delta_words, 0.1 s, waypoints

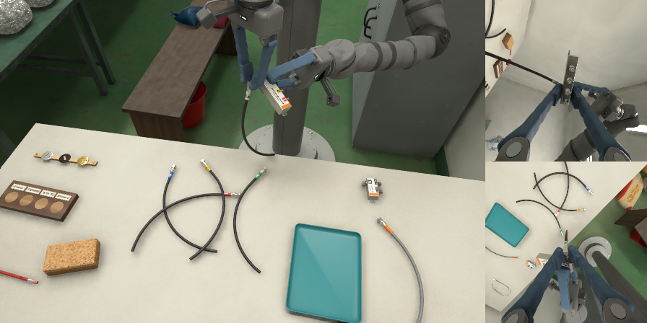R 3 456 574, -4 100 -3, -66 0 76, 10. L 37 476 593, -74 -25 -63, 42 -89 -14, 16. Camera 753, -3 78 62, 100 4 0

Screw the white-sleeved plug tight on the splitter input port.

R up 1 tipaway 0 close 10 L right 1 up 2 near 1 tipnear 6 ccw 2 tipright 5 close 16
